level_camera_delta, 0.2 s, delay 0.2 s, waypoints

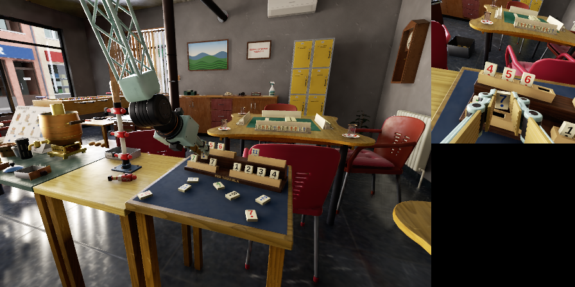R -61 269 794, 34 59 73, 92 -7 -38, 28. Base. Camera 370, 0 29 96, 100 1 0

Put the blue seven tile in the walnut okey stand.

R498510500497514511495 B500500500
